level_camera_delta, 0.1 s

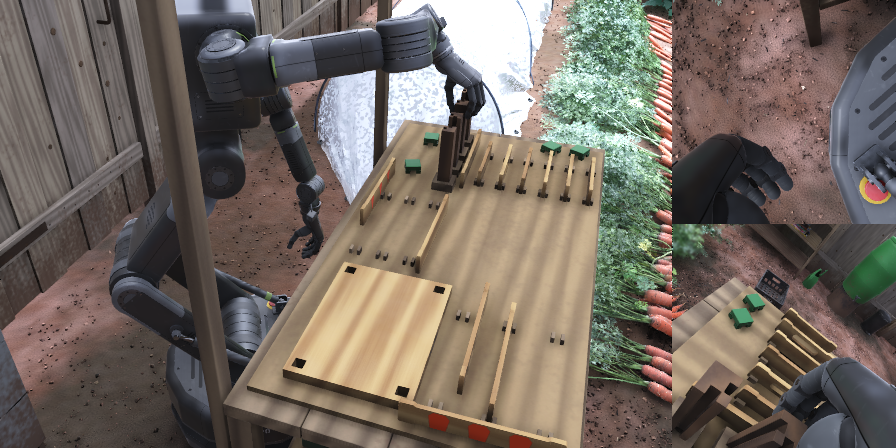R 292 670 1427, 0 100 0, 94 0 -35, 25, tips 15 27 125, 21 67 126, 4 67 126, -12 67 122, -28 69 109. L -132 1261 1660, -65 76 -6, -76 -65 -5, 42, tips 15 -18 125, 21 -75 125, 4 -75 125, -12 -76 122, -27 -78 109. Base. Camera 1672, -1 57 82, 100 1 0

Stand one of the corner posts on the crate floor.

R500500500500500500484t500502500i500496500m500496500r500495500l500495500 L500500500500500500499t500500499i500500500m500500500r500500500l500500500 B500500500
